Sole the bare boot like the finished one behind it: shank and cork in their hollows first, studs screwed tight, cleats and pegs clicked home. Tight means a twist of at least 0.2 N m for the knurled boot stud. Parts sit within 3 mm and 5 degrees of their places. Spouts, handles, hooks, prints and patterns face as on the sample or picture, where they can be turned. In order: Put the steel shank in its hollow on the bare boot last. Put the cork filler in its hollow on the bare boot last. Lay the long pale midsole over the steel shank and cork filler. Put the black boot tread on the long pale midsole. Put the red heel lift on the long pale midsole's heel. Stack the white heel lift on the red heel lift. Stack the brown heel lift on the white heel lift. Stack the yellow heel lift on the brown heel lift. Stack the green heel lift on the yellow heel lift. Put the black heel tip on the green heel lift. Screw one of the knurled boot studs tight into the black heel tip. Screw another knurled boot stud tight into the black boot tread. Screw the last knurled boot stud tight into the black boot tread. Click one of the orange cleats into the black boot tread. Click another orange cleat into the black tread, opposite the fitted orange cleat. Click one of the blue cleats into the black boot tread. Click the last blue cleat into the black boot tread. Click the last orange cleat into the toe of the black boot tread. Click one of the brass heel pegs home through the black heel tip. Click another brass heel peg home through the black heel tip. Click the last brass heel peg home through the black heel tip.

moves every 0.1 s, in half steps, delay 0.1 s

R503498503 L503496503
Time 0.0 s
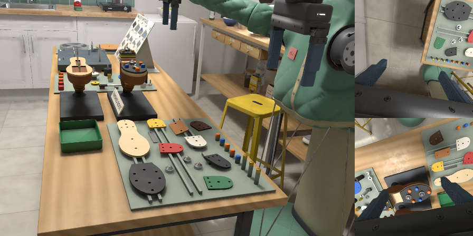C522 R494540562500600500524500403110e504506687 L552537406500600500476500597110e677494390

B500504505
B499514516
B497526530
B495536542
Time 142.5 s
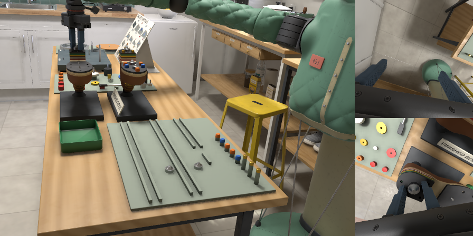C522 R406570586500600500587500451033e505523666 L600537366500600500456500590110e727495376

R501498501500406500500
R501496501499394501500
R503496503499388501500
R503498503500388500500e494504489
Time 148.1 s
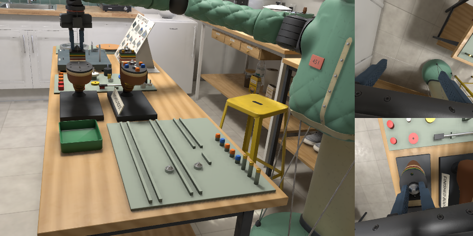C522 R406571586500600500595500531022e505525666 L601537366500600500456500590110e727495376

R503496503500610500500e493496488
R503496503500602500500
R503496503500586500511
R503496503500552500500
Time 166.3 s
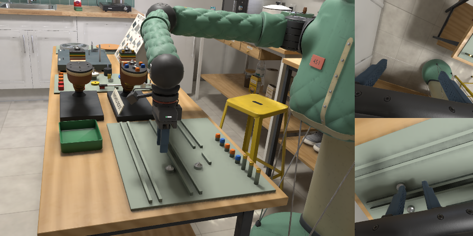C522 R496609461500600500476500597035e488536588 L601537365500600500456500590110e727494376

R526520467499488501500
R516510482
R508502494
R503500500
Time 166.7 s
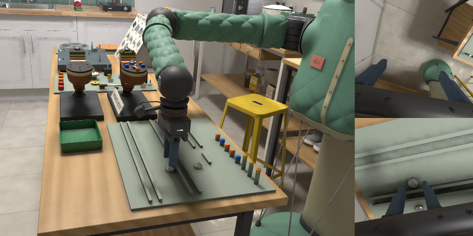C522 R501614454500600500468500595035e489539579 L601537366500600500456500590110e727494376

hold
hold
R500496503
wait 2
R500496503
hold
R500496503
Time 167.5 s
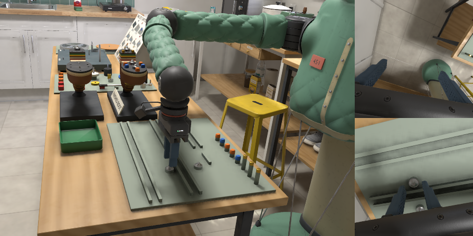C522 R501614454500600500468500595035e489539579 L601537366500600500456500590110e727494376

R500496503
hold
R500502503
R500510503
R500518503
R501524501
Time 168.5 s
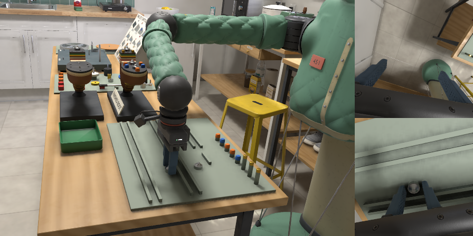C522 R501621454500600500468500595035e489543578 L601537365500600500456500590110e727494376

hold
R501496501500500500479
hold
hold
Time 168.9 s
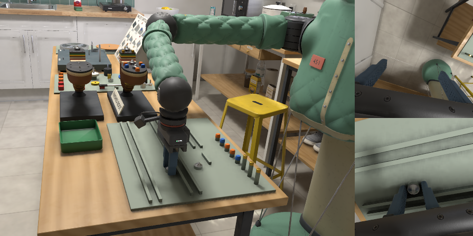C522 R501621454500600500468500595024e489543578 L601537366500600500456500590110e727494376

R500496503
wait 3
R500484503
R500470503500498500500
R495454509500486500500
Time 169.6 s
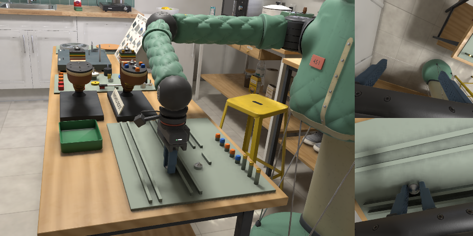C522 R500618454500600500468500595024e489542579 L601537365500600500456500590110e727494376

R486446517500470500500
R467440538500448500500
R452444557500430500500e495474550
R440448570500422500500
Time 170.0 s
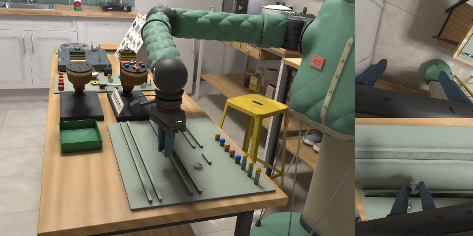C522 R496608459500600500444500583024e488538583 L601537365500600500456500590110e727494376

R436450574500418500500
R434452573500416500500
R436452571500418500500
R437454573500418500500
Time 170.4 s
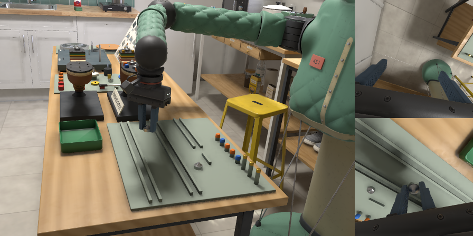C522 R481597476500600500404500530024e487532602 L601537366500600500456500590110e727494376

R437454573500418500500
R436452574501418501500e505488554
R436452571500418500500e504486542
R434450573500416500500
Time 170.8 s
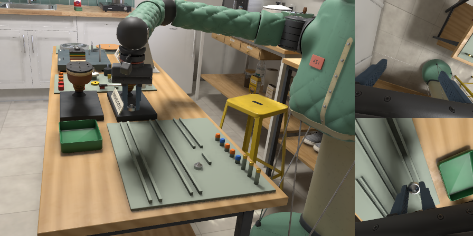C522 R467588491500600500404500471024e489529616 L601537366500600500456500590110e727495376

R437454573500418500500
R436454574501418501500
R433452574501416501500
R434452573500416500500
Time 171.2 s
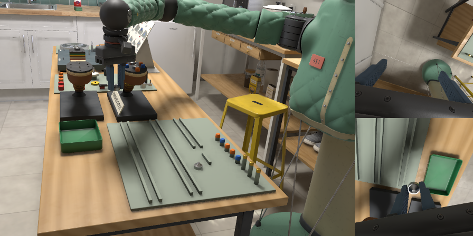C522 R455580504500600500432500427024e490528625 L601537366500600500456500590110e727494376

R436454574500418500500e508492532
R437456573500418500500e508488527
R436454574499416501500
R435464576500418500500
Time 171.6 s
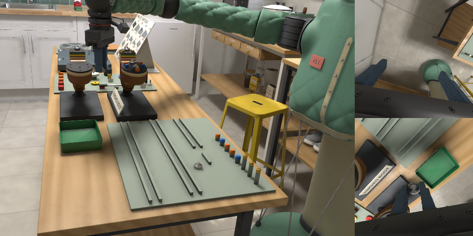C522 R441570519500600500485500401024e492526634 L601537366500600500456500590110e727495376

R435474576501418501500
R433494574501418501500
R437514570499424501500
R448526561500442500500
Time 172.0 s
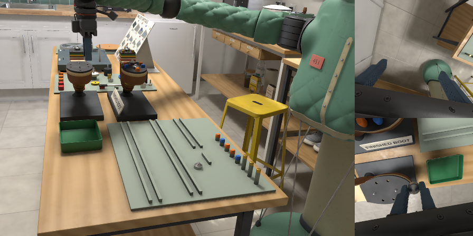C522 R426568536500600500549499413024e494528642 L601537366500600500456500590110e727495376

R461528548501462501500
R474520531500480503500
R485512519e498504496
R495504511
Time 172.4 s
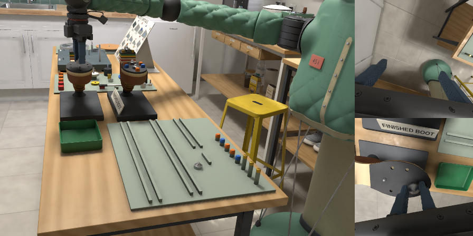C522 R419573543500600500564500423024e495530645 L600537366500600500456500590110e727495376

hold
hold
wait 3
R501498501
hold
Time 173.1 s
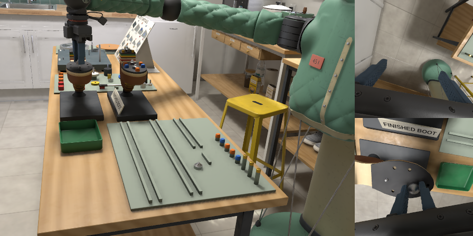C522 R419573544500600500564500423024e495530645 L601537366500600500456500590110e727495376

hold
hold
R503506503
R502512504
R500514503
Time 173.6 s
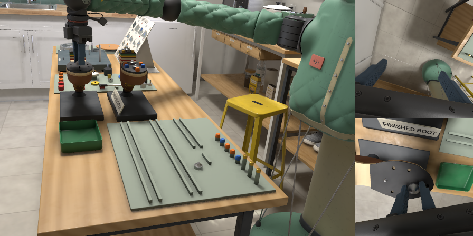C522 R419574543500600500564500423024e495530645 L601537366500600500456500590110e727495376

R500510503
hold
R501500501500500500500
hold
hold
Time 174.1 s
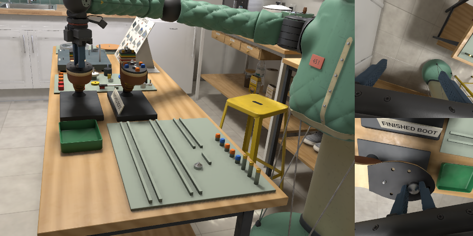C522 R419576544500600500564500423024e495531645 L601537366500600500456500590110e727495376

R501500501500536500500
R501500501500572500500
R501500501500598500500
R501500501500606500500e497500489
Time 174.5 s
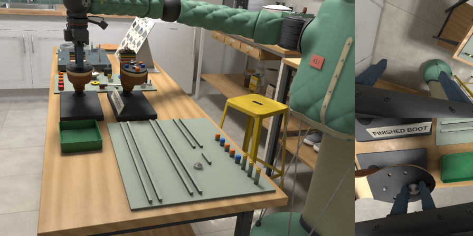C522 R419576544500600500526500403024e495531645 L601537366500600500456500590110e727495376

R501500501500610500500
R501500501500612500500
R501500501500614500500e495498485
R501500501500614500500
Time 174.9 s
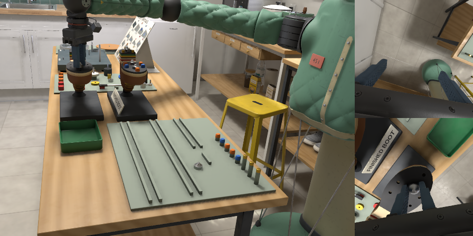C522 R419576544500600500448500415024e495530645 L601537366500600500456500590110e727495376

R503500503500612500500
R503500503500614500500
R503500503500612500500e497498489
R501500501500614500500
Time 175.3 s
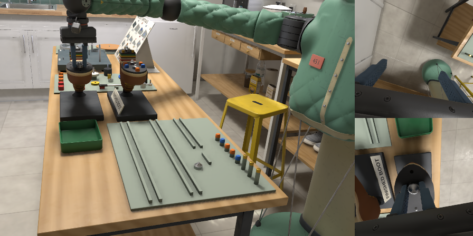C522 R419576544500600500405500469024e495530645 L601537366500600500456500590110e727495376

R501500501500614500500
R501500501500614500500e498500490
R503500503499612501500
R503498503499614501500
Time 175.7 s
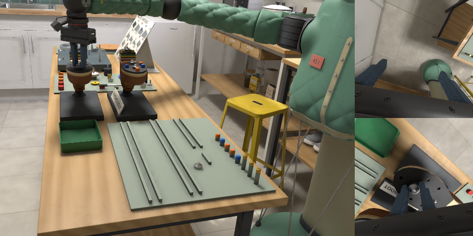C522 R419576544500600500417500556024e495528645 L601537366500600500456500590110e727495376

R503498503500614500500e497500489
R501498501499612499500
R501498501499612499500e495496485
R501498501500612500500
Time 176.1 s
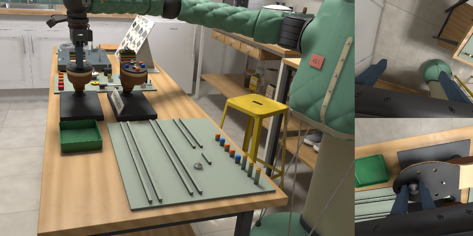C522 R419576544500600500485500599024e495527645 L601537366500600500456500590110e727495376

R501498501500610500500
R501498501500612500500
R501498501500610500500e495496485
R501498501499612499500
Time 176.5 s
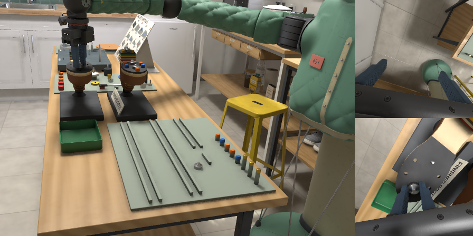C522 R419576544500600500560500580023e496526645 L601537366500600500456500590110e727495376

R501498501500612500500
R501498501500612500500e497496486
R501498501500612500500
R501498501499604499500
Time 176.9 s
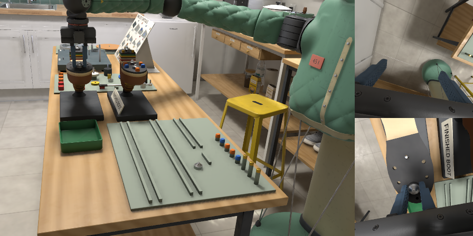C522 R419576544500600500599500510023e496525645 L601537366500600500456500590110e727495376

R501498501497592500510
R501498501499562501500
R501498501500526500500
hold
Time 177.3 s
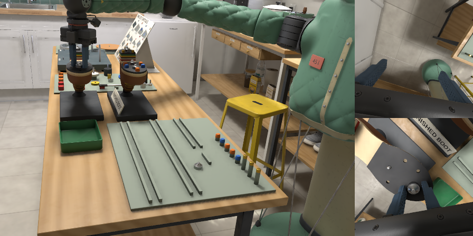C522 R419576543500600500594500466033e496525645 L601537365500600500456500590110e727495376

hold
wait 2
R502498504500466500500
R502498504500430500500e495502487
R502498504500406500500
